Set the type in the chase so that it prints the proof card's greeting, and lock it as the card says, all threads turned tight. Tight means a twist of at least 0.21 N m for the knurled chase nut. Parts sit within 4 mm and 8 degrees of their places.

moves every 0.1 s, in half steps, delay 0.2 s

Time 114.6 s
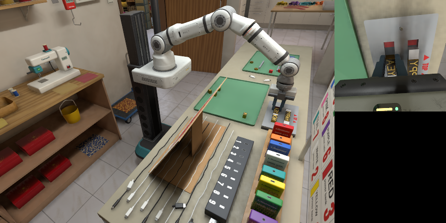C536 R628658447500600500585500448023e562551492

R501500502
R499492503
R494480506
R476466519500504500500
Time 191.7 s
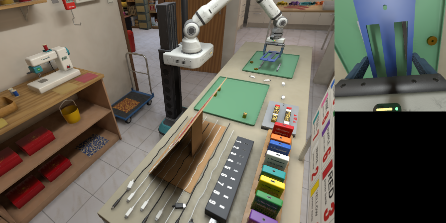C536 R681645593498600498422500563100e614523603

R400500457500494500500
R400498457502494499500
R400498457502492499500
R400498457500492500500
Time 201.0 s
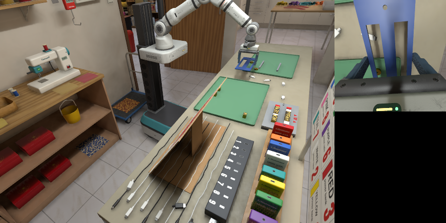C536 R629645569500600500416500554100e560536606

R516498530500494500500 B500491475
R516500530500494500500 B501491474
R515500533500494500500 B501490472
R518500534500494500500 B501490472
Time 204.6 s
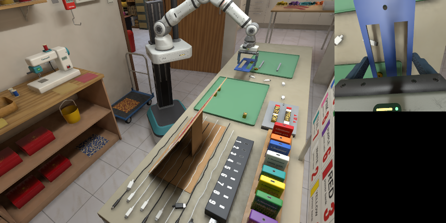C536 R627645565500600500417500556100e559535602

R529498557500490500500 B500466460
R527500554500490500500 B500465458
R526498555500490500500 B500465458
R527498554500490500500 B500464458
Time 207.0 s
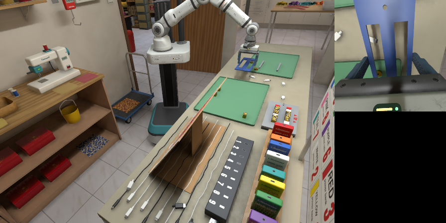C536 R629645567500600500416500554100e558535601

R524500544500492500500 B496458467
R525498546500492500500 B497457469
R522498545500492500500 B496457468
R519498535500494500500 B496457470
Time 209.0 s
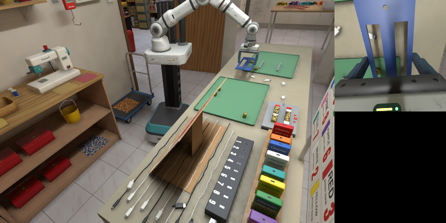C536 R629645569500600500415500553100e556538601

R508500514 B496457489
R506500510500498500500
R505498509 B496458494
R509498515500498500500
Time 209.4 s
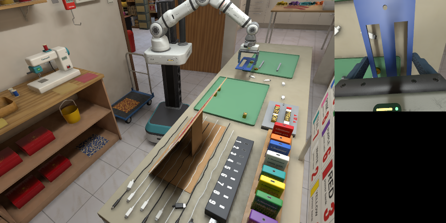C536 R629645569500600500415500553100e556538601

R507498512500498500500
R502498508
R500498504500498500500
hold
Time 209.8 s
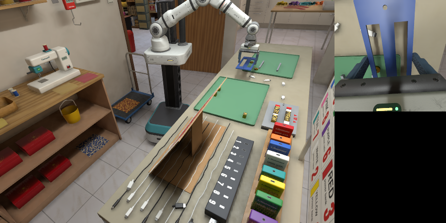C536 R630645571500600500415500552100e557538602

hold
R500498500
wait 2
R499498503 B501500500
R502498508 B504500500
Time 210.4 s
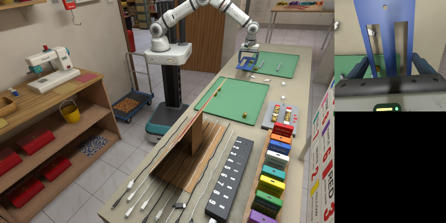C536 R631645571500600500414500552100e557538602

R507498516 B505500500
R505500516 B506500497
R505498520 B508500499
R506498522 B510500500
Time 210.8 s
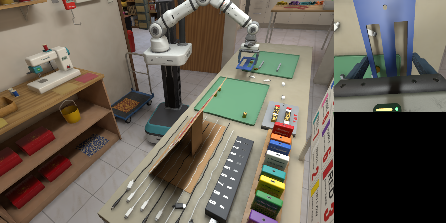C536 R631645571500600500414500552100e557538601

R509498523 B509500501
R507498519 B507500501
R504498511 B504500501
hold
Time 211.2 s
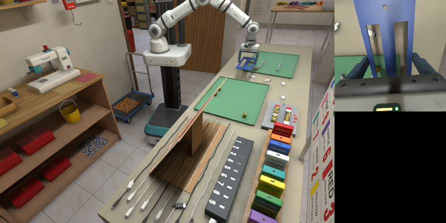C536 R630645571500600500415500552100e556538599

B501500502
B501500503
B501500504
B501500506
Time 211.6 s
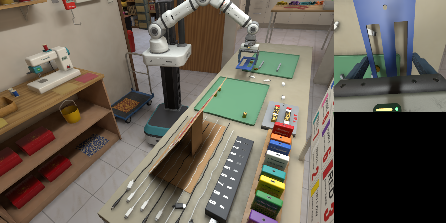C536 R631645571500600500414500552100e556538599

B501500508
R498498501 B502500510
B502500511
R498498497500502500500 B502500512
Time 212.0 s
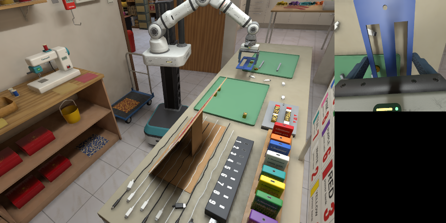C536 R631645572500600500414500551100e556538598

R498498497 B503500513
R495498496500502500500 B504500514
R493498492500502500500 B504500516
R495500491 B504499517
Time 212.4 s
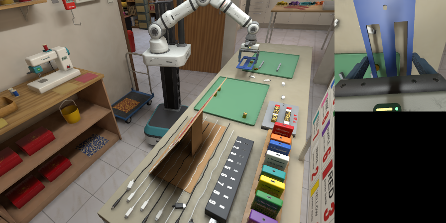C536 R631645573500600500414500551100e556538599

R496500493500502500500 B504499519
R496498493500504500500 B504499520
R494498490500504500500 B504499522
R492498491500504500500 B505499523
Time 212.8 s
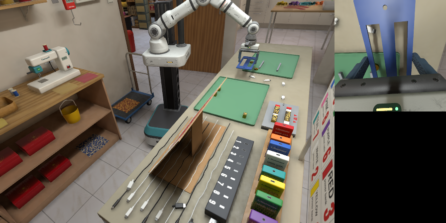C536 R631645573500600500414500550100e556537598

R491500489500504500500 B505499524
R491498485500504500500 B505499526
R492498486500504500500 B505499527
R492498486500504500500 B506499528
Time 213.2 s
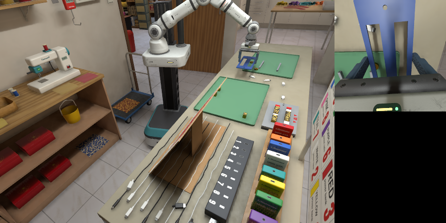C536 R632645574500600500414500550100e556537598

R490500483500506500500 B506499529
R489498481500506500500 B506499531
R490498483500506500500 B506499532
R490498483500506500500 B506499533
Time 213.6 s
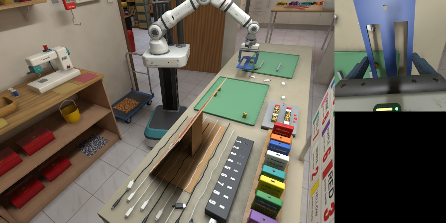C536 R632645574500600500413499550100e557536597

R488500479500506500500 B506499534
R486498480500506500500 B507499535
R486498480500506500500 B507499536
R488498477500506500500 B508499538
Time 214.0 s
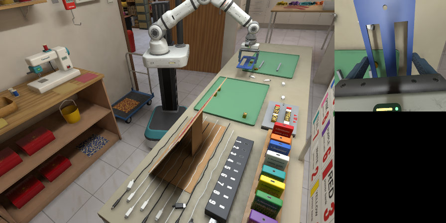C536 R632645575500600500413500550100e557535596

R487498475500506500500 B508499539
R486498476500508500500 B508499541
R484500477500508500500 B507499541
R485500474500508500500 B508499541
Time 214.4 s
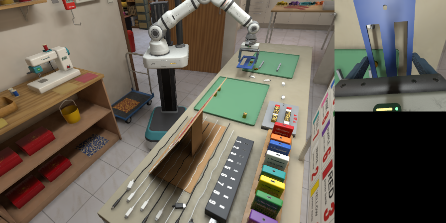C536 R632645576500600500413500549100e557534595

R484498470500508500500 B508499541
R485498467500508500500 B508499542
R483498471498508501500 B508499543
R483498471498508501500 B509500544
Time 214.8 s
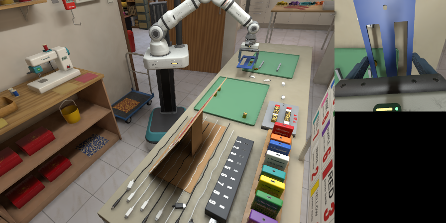C536 R632645576500600501413499549100e558533594

R484500470500508500500 B509500545
R484498470500508500500 B509500547
R483498471500510500500 B509500546
R482498469500510500500 B510500546
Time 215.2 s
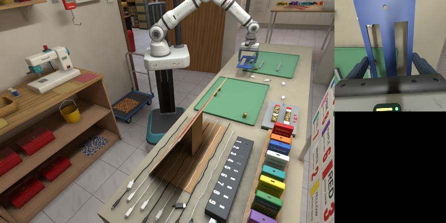C536 R632645577500600500412500548100e558532592

R483500464500510500500 B510500546
R482498462500510500500 B510500548
R481498467500510500500 B510501549
R482498466500510500500 B510501550
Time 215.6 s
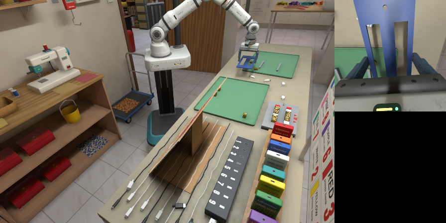C536 R632645577500600500413500549100e559531591

R482500466500510500500 B510501549
R481498465500510500500 B510502549
R481500460500510500500 B510502549
R481498460500510500500 B510502549
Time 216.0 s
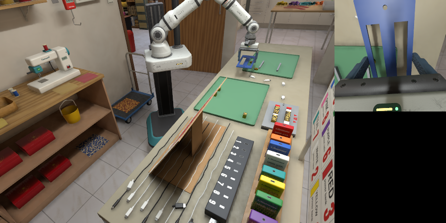C536 R632645578500600500412500548100e559529589

R481498460500510500500 B511503548
R480498458500512500500 B510503548
R481498456498512501500 B510503545
R479498457498512501500 B510504544
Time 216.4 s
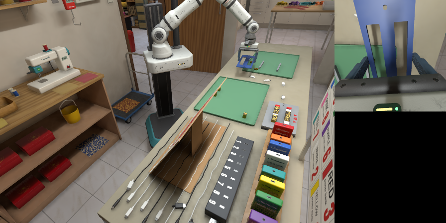C536 R632645579500600500412500547100e560527588

R481500456500512500500 B511504543
R481500453500512500500 B510504542
R478498455500512500500 B510505540
R480498454500512500500 B510505538
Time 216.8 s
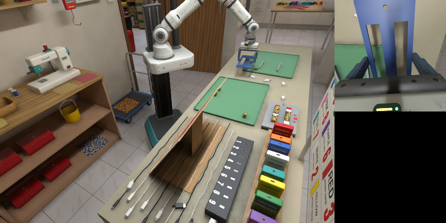C536 R632645579500600500412500547100e561526587

R480498451500512500500 B510506536
R480500451500512500500 B509506533
R479498450500514500500 B509506530
R479496452500514500500 B510507529
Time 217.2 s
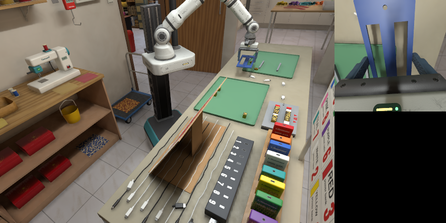C536 R632645579500600500411500547100e563524585

R480498451500512500500 B511508528
R481500453500510500500 B510507526
R480498454498512501500 B510508523
R480500451498512501500 B509508523
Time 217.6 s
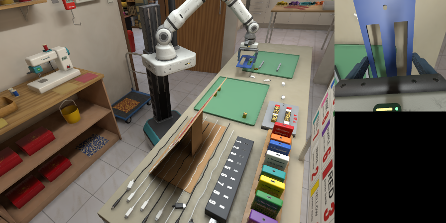C536 R632645579500600500412500547100e564522583

R482500457500512500500 B509509524
R481498460500510500500 B508509524
R481496467500510500500 B508509525
R482498466500510500500 B508510524
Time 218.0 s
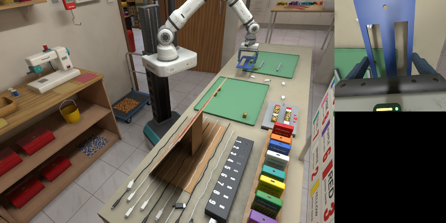C536 R631645577500600500412499548100e565521580

R484500465500510500500 B508511525
R483498468500510500500 B508511524
R484500465500510500500 B508512522
R484500465500510500500 B507512522
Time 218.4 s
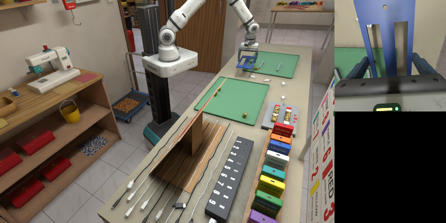C536 R631645577500600500412500548100e566519579

R483498464500510500500 B507512521
R483498464500510500500 B506513522
R483498468498508501500 B507514522
R486500469498508501500 B506514520
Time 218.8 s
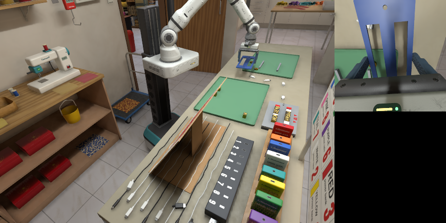C536 R631645576500600500413500549100e568518577

R486498469500508500500 B506514519
R484498465500510500500 B505515518
R486498469500510500500 B505515519
R486500473500508500500 B505516519
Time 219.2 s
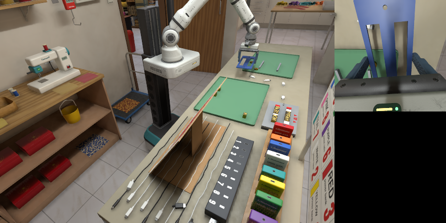C536 R631645575500600500413500548100e570516576

R486498473500508500500 B505516518
R488498472500508500500 B504517517
R488498472500508500500 B503517516
R486500473500506500500 B503518517
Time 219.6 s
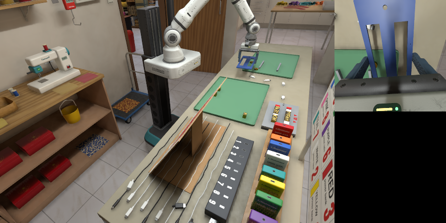C536 R631645575500600500413500549100e571515575

R488500477500506500500 B503518517
R489498478500506500500 B502518517
R489498481500506500500 B502519517
R489498481500506500500 B502519517
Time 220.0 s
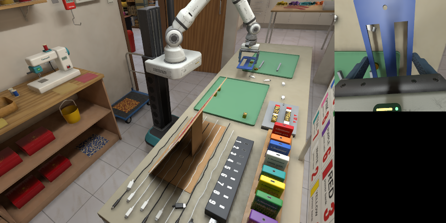C536 R632645573500600500413500549100e572514573

R490498480500506500500 B503520516
R491498477500506500500 B503520515
R489498478500506500500 B503520513
R489500478500506500500 B502521511
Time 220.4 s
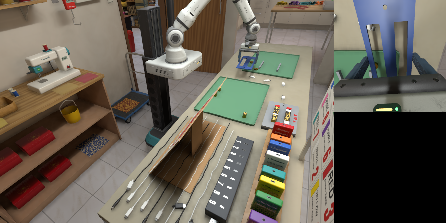C536 R631645574500600500413499549100e573513573

R491500477500506500500 B502521511
R491498482498506501500 B502522511
R494498485 B502522510
R494498485500504500500 B502522509
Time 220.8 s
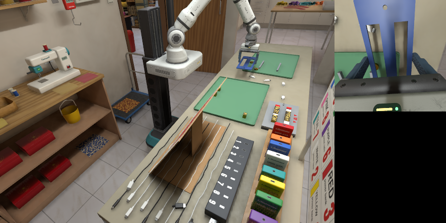C536 R631645573500600501413500550100e574512572

R494498485500504500500 B501522509
R493498488500504500500 B501523508
R496500489500504500500 B501523508
R495498491 B501523509
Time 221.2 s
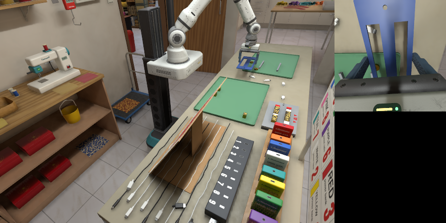C536 R631645572499600500414499551100e575512571

R496498493500502500500 B501523507
R496498493500502500500 B501524507
R496498493 B501524506
R498498492500502500500 B501524505
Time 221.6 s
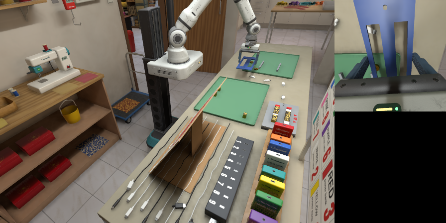C536 R631645572499600500414499551100e575511571

R499498494
R499498494500502500500 B500525502
hold
R500498496500502500500
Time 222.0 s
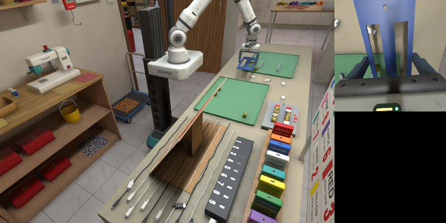C536 R631645571499600500414499551100e575511571

hold
hold
R500496500 B500500500
R499484498
R499470491
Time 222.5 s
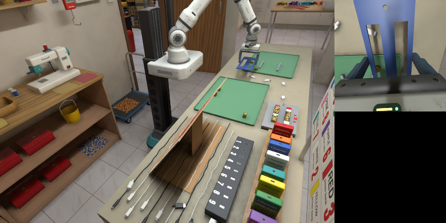C536 R631645571499600500414499552100e575511570

R497454464
R498450434
R498462403
R499482389
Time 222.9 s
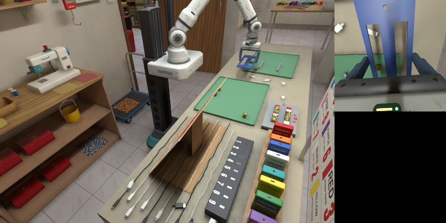C536 R631640568499600500414499552100e572509569

R498496383
R498498383
R496498384
R496498384
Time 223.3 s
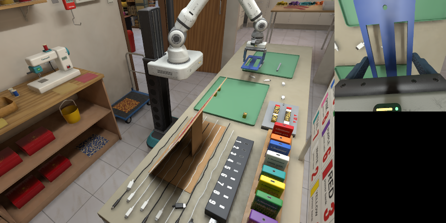C536 R631635547499600501414499552100e569507558

R498500383
R498500383
R498498383
R496498384
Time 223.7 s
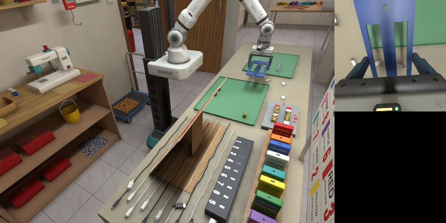C536 R630635523499600501414499552100e569510546

R498498383500502500500
R499498384
R499498384
R497498385
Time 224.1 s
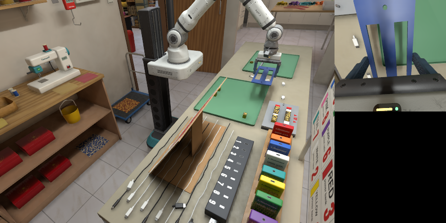C536 R630635499499600501415499552100e570515534

R496500384
R496502384
R497506385
R498512387
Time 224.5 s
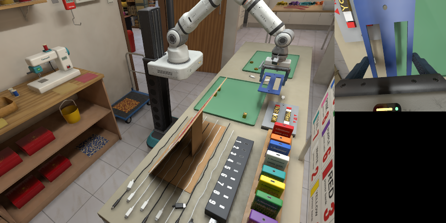C536 R630635475499600501415499552100e570523522

R499526389
R498540394500500500500
R497558413
R499570436
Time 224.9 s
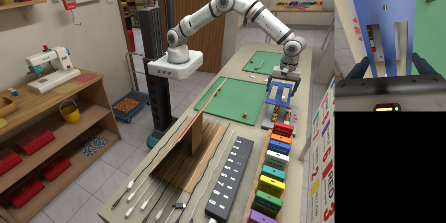C536 R630638452499600502415499552100e571537509

R500562465
R501544486
R501518497
hold
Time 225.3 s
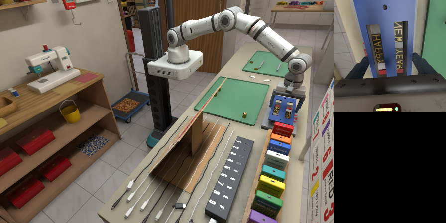C536 R630651437499600502415498552100e573555499

R500498500
hold
hold
R499502503
R498506501497500499500
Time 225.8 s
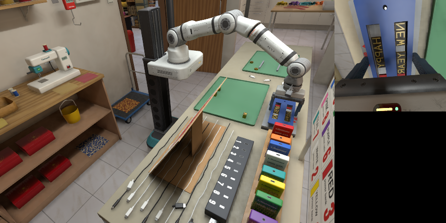C536 R630654437499600502415499552100e573557499

R498510501
R500510500
R500510500
R500508500
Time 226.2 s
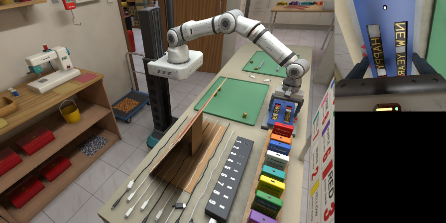C536 R630655437500600500415499552100e573557499

R498506501
R500504500
R500506500
R500506500
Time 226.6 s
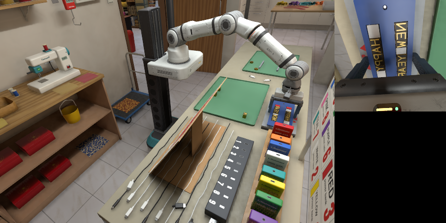C536 R630657437500600500415499552100e573558499

hold
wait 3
R498500501500500500510
hold
hold
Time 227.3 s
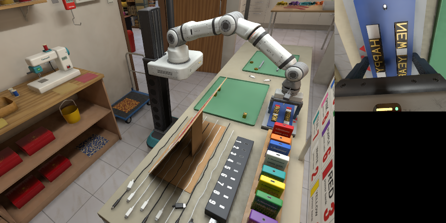C536 R630658437500600500415500552100e574559498

hold
R501492502
R500480504
R504466523500494500460
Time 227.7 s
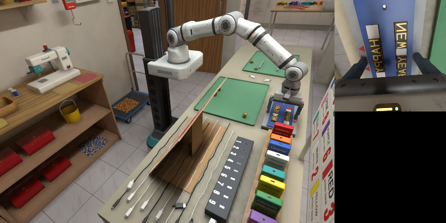C536 R630658437500600500415500552110e573559498

R509458555500482500460
R516460589500466500460
R520476616500454500500
R521492629500448500460
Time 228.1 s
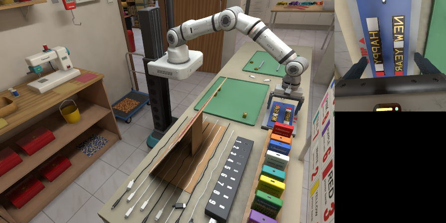C536 R631653442500600500412500548110e573551502

R522500631501446502460
R522500631501444502460
R522500631502444499465
R523498633502444499500
